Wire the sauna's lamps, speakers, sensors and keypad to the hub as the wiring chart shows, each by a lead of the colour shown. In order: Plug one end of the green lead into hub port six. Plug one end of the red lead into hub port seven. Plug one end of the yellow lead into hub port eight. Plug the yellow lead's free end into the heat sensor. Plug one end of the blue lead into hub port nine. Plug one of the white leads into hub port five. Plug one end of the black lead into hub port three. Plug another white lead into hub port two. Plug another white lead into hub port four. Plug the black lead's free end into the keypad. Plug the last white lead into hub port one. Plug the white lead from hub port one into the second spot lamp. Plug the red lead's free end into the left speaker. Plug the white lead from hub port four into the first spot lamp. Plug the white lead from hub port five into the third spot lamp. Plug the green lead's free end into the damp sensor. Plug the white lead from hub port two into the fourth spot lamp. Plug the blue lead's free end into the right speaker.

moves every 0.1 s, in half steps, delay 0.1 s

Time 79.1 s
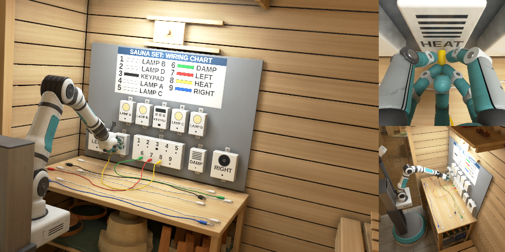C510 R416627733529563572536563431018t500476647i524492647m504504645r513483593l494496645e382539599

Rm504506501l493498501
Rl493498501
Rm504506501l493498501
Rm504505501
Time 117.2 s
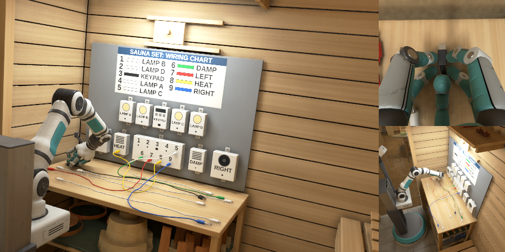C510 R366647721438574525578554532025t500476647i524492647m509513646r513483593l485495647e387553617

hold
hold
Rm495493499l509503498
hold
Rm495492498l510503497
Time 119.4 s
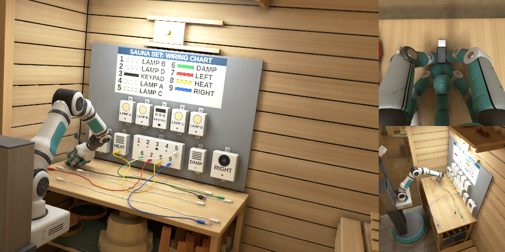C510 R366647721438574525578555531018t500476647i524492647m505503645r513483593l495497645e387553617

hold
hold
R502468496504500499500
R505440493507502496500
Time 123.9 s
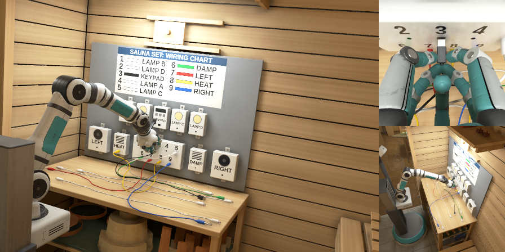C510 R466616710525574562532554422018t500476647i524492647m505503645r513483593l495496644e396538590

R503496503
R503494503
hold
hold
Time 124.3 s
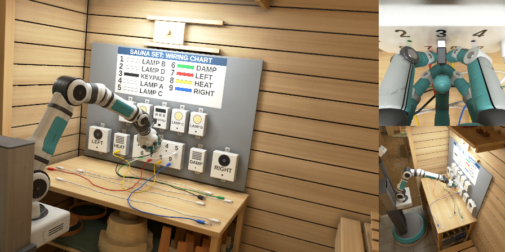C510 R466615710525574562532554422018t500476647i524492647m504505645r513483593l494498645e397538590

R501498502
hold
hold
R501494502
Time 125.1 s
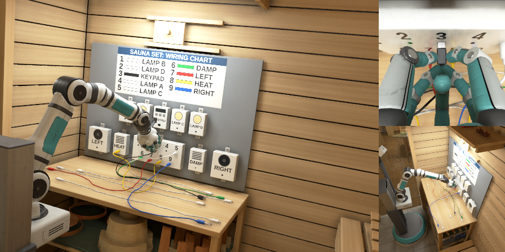C510 R467614711525575562532554422018t500476647i524492647m503505645r513483593l494499645e397538591

R503490503503500500500
R501494504510500497500
R501498502518500493500
R501498502519500492500
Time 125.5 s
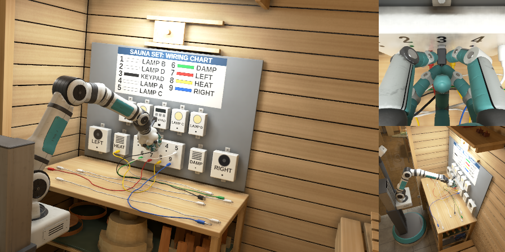C510 R467613711526570567534558426018t500476647i524492647m503505645r513483593l493499645e396538589

R503498503519500492500
R504498505513500494500
R506498508
R508498512
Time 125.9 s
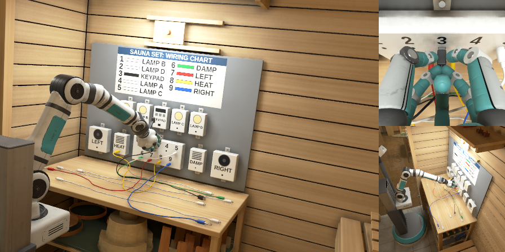C510 R467613712528563572536563431019t500476647i524492647m502507645r513483593l492500645e395537588

R507498515
R509498516l512501493
R508498519l512501493
R510500521
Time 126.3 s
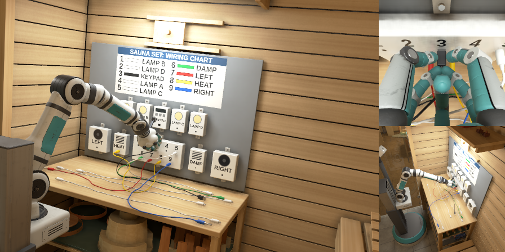C510 R467612713528563572536563431019t500476647i524492647m502507645r513483593l492500645e396538589

R509498516
R506502510
R503504503
R500504497
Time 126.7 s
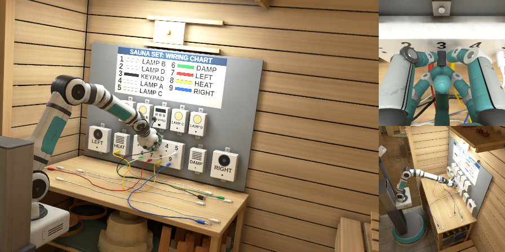C510 R467613713529563572536563431018t500476647i524492647m503506645r513483593l493499645e396537589

R498504494m495491494l511503493
R499502496m494492494l510504494
hold
R500498497
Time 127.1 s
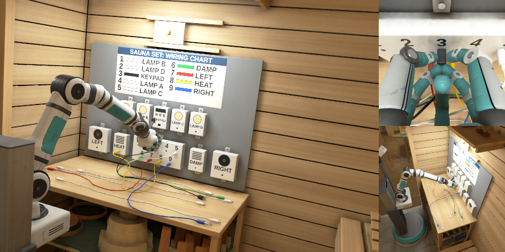C510 R467613712529563572536563431018t500476647i524492647m504504645r513483593l494497645e396537588

hold
Rm504506501l493498501
hold
Rm504506501l493498501
Rm505507501l493498501
Rm503505501l494499501
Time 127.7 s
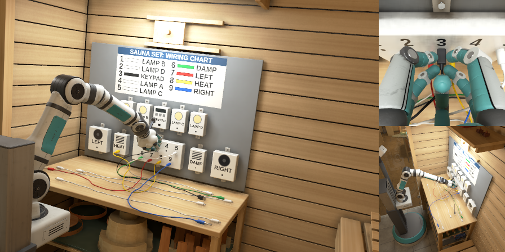C510 R467613712529563572536563431022t500476647i524492647m508509645r513483593l488495646e396537588

Rl497500501
Rm500501501
hold
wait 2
R489480478
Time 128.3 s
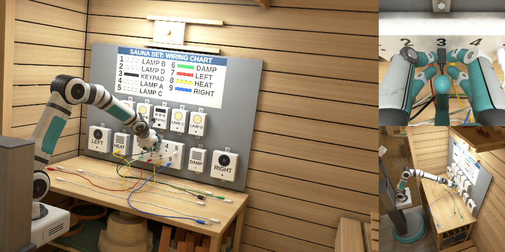C510 R467613712529563573536563431025t500476647i524492647m510513647r513483593l484495647e395537588

R475460455502500499500
R453452445499492496500
R434462446495482494500
R421482462490472495500
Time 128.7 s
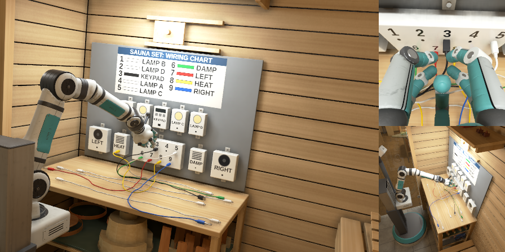C510 R457605702526562574542561433025t500476647i524492647m510513647r513483593l484495647e387532576

R417502479489466496500
R420514492489466496500
R422516495489464496500
R425516495487464498500
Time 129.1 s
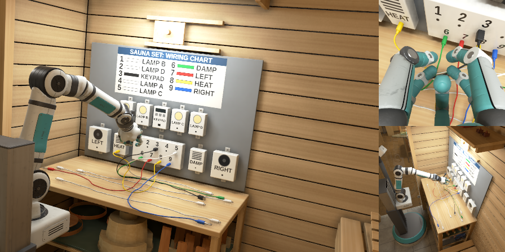C510 R439607699510568573560554442025t500476647i524492647m510513647r513483593l484495647e383530571

R428516495490464498500
R431516496492464496500
R434516496493464498500
R432516497493464501500
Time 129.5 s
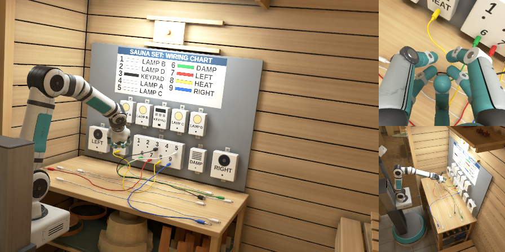C510 R423611698492573568576549457025t500476647i524492647m510513647r513483593l484495647e382530571

R435518497494462500500
R436518499494462500500
R436520499496464501500
R438520498496464501500
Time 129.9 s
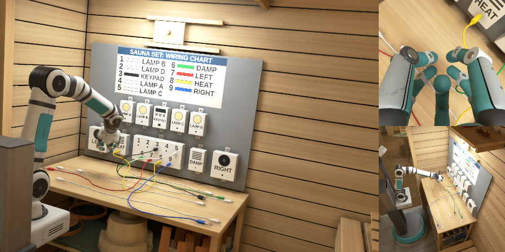C510 R408616698475576560585547477025t500476647i524492647m510513647r513483593l484495647e383531575

R438522498497464503500
R438524498497464503500
R436528499498462504500
R436532499498462504500
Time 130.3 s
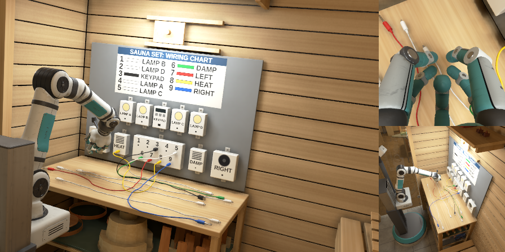C510 R393621698458576549588548501025t500476647i524492647m510513647r513483593l484495647e384532581

R436534502498464507500
R436538502496464508500
R437544503496466508500
R447542503498474507500
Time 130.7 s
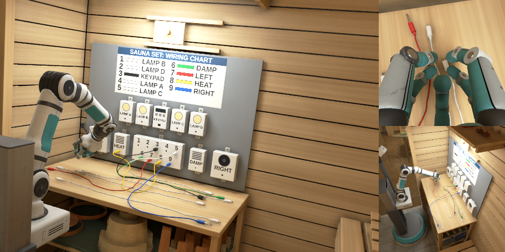C510 R376632699442575532581553525025t500476647i524492647m510513647r513483593l484495647e386536591

R459534501497482505500
R479518500
hold
hold
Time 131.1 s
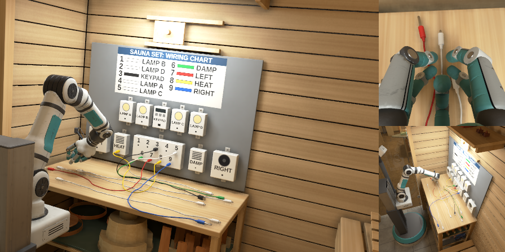C510 R372636699439574528579554529025t500476647i524492647m510513647r513483593l484495647e386538596

hold
R477508507500496500500
R453520516
R449526520500496500500
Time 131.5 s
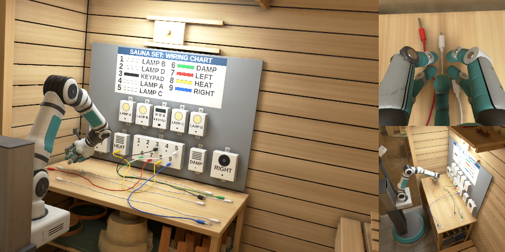C510 R367638701438574526578554530025t500476647i524492647m510513647r513483593l484495647e385540599

R456526516502496499500
R469530510503496500500
R484530506501496502500
R496522501
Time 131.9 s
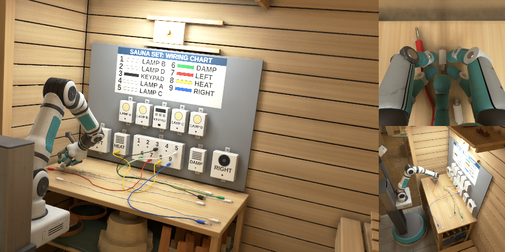C510 R360645704438574524577554533025t500476647i524492647m510513647r513483593l484495647e383543604

R500512497
R500504497
hold
hold
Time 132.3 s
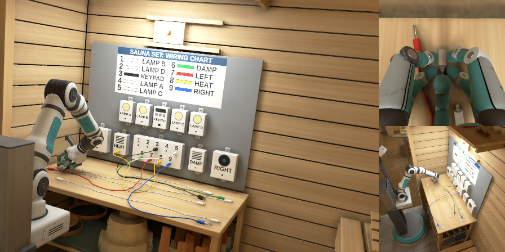C510 R359647704438574525577554533025t500476647i524492647m510513647r513483593l484495647e383543605

hold
Rm494493498l509503498
hold
Rm494492497l509503497
Rm495493497l508502497
Rm494491496l510503496
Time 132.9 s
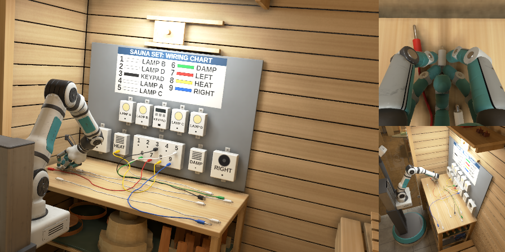C510 R359647704438574525577554533019t500476647i524492647m505506645r513483593l492497645e383543605

Rm493491495l510504495
Rm491490492l511506493
Rm489490490l513508490
Rm488491490l513510490
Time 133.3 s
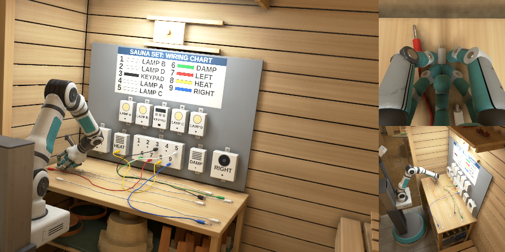C510 R359647704438574525577554533018t500476647i524492647m504504645r513483593l495497645e383543605

Rl513511490
hold
hold
Rm493493493l509504493
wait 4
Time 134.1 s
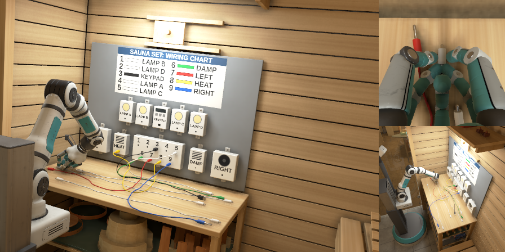C510 R359647704438574525577554533018t500476647i524492647m505504645r513483593l495496645e383543605

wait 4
R502470496504500499500
R503440495507502496500
R505422493506512492500
R508416494501524489500
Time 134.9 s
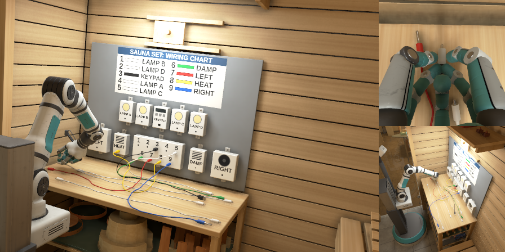C510 R360636704441575530580551532018t500476647i524492647m505504645r513483593l495496645e382539598

R515422493498532488500
R525434492497534490500
R535450492496534493500
R543466492496534495500
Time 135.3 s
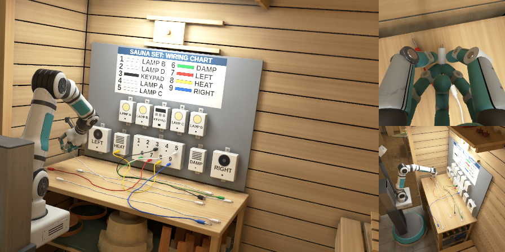C510 R365622703456580541589545509018t500476647i524492647m505503645r513483593l495496645e379533584

R549476490496534495500
R549478490497534497500
R549482490497534497500
R552484490497534497500
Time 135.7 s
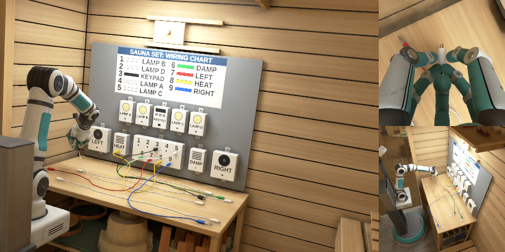C510 R377618702470582549589542485018t500476647i524492647m505503645r513483593l495496645e378531577

R555484490499534498500
R555486490500536500500
R555488490501536502500
R558488491501534502500
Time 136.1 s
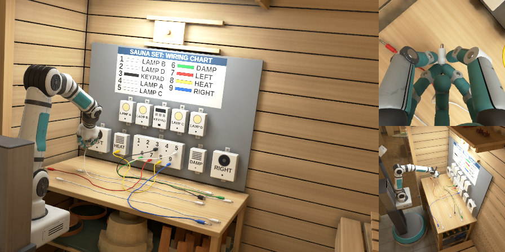C510 R390615700485582555580543459018t500476647i524492647m505503645r513483593l495496645e378530572

R559486489503534500500
R562486490504534502500
R566488491505534503500
R570488493505534503500
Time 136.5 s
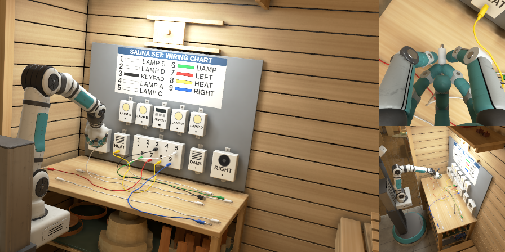C510 R403613699496580560568546443018t500476647i524492647m505503645r513483593l495496645e378530569

R576488494506534500500
R580488495507534502500
R587490497507534502500
R595492501507534502500
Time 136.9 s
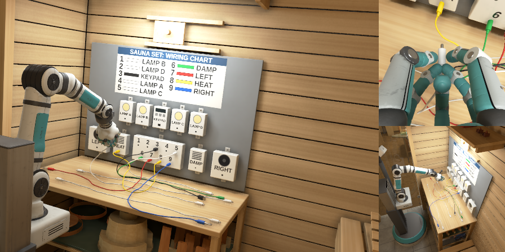C510 R424610699512577563548550428018t500476647i524492647m505503645r513483593l495496645e379530570

R599496508507530502500
R598500517506526500500
R594506528504520499500
R585508538504514499500
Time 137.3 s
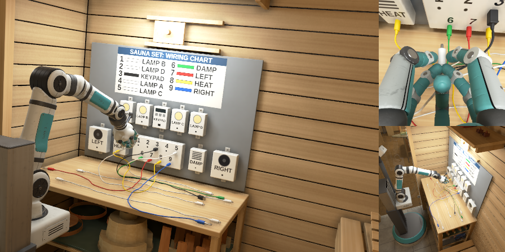C510 R442611703522575562535554423018t500476647i524492647m505503645r513483593l495496645e385532578

R563512544
R536512540502502499500
R517506523
hold
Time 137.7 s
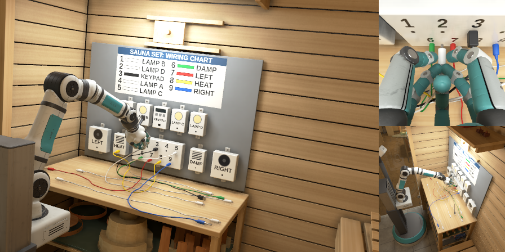C510 R452613712524575562533554423018t500476647i524492647m505503645r513483593l495496645e391535587

hold
hold
hold
hold
R505498512
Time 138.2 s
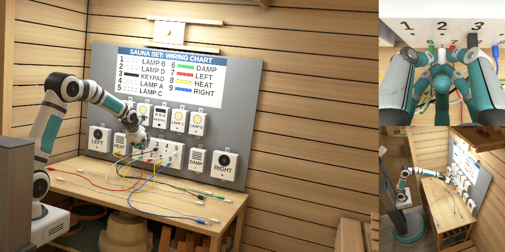C510 R452613712524574562533554423018t500476647i524492647m505503645r513483593l495496645e391535587

R510498521
R508500519
R506498510
R504496505
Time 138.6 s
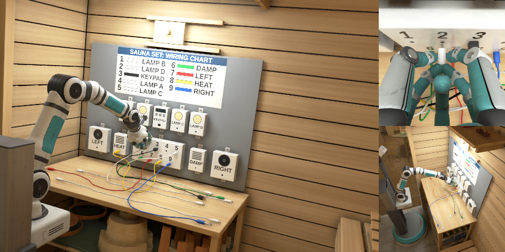C510 R454613716524574562533554423018t500476647i524492647m505503645r513483593l495496645e392537590

R503498503
R504496505
R504496505
hold
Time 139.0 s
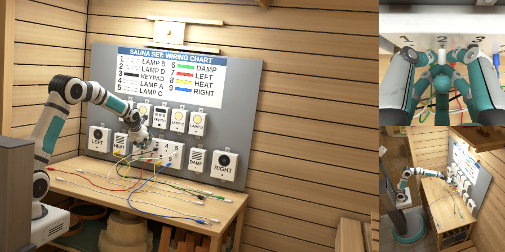C510 R454613717524574562533554423018t500476647i524492647m504505645r513483593l494497645e393538591

R501498502
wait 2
R503496503
R504494505503500497500
R504496505513500494500
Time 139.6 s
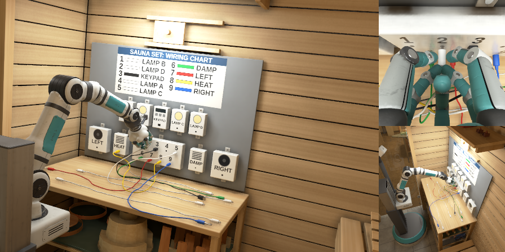C510 R454613717525574563533554423018t500476647i524492647m503506645r513483593l493498645e393538592

R501500504523500491500
R501500502523500491500
R504500502518500493500m496490494
R503498503516500494500
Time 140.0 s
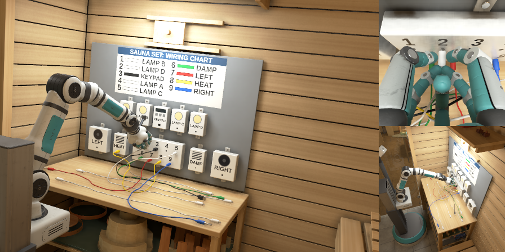C510 R454613717528563573536563431018t500476647i524492647m502506645r513483593l492498646e391536589

R501498504516500494500
R507498505512500495500
R509498508
R508496512
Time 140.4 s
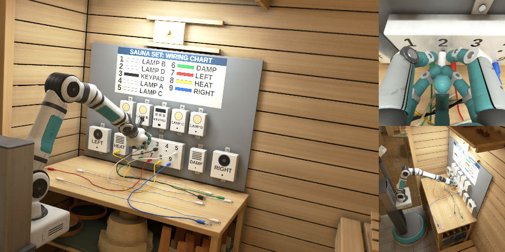C510 R454613717530557577538567436018t500476647i524492647m502507645r513483593l492498646e391536588

R507496515502502499500
R509496516
R507498515
R509498516
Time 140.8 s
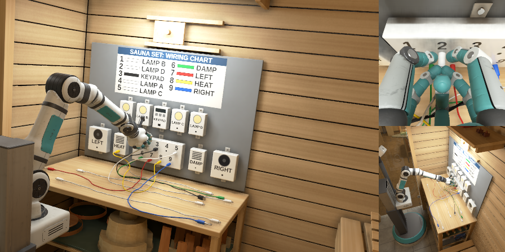C510 R455612718530557577538567436019t500476647i524492647m502507645r513483593l492499646e392536589

R508498519
R507500515
R504502507
R501504502
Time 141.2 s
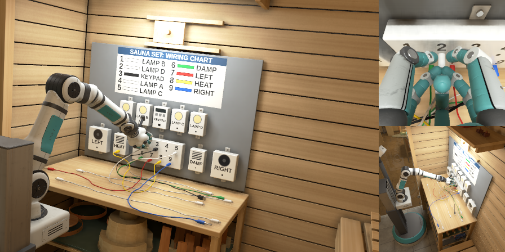C510 R455612718530557577538567436019t500476647i524492647m502508645r513483593l492499646e392536589

R499504496
R499502496l510504493
Rm493493494l509506494
Rl508506494
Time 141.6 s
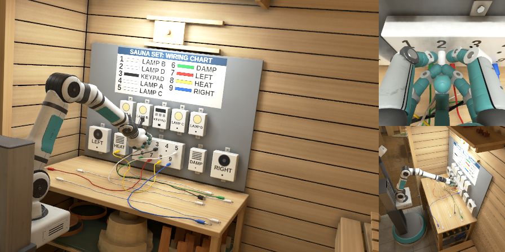C510 R455613718530556577538567436018t500476647i524492647m504504645r513483593l494496645e391536588

hold
Rm493494494
Rm504506501l493498501
hold
Rm505506501l493497501
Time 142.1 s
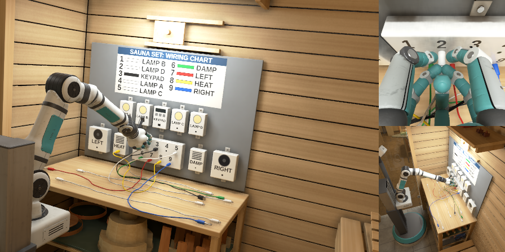C510 R455613718531556577538567436020t500476647i524492647m506507645r513483593l491495645e391536588

Rm505506501l493498501
Rm503505501l496499500
Rm501503501l498501501
hold
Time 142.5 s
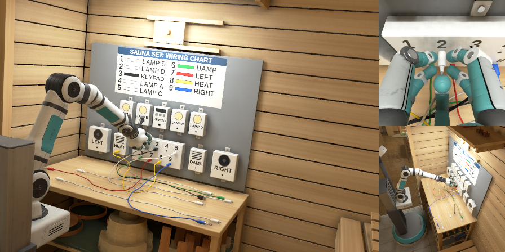C510 R455613718531556577538567436025t500476647i524492647m510514646r513483593l484494647e391536588

hold
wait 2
R494486484
R491474468
R492458441504506499500
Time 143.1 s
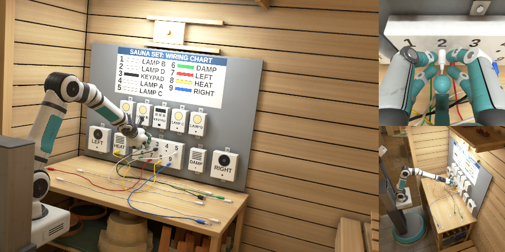C510 R454610715531556577538567436025t500476647i524492647m510514647r513483593l485495647e389534584

R497456419507512499500
R515470409507518499500
R533494412504524502500
R532506439503520503500
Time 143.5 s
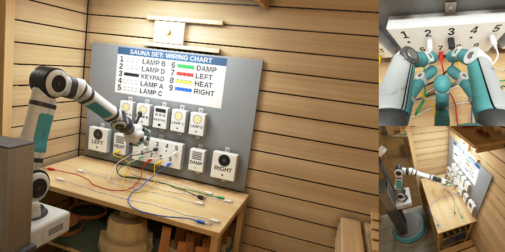C510 R457604697541552575530570435025t500476647i524492647m510514647r513483593l485495647e382530570

R518506466501512502500
R513508478500508500500
R513506481500506500500
R513504481501506502500
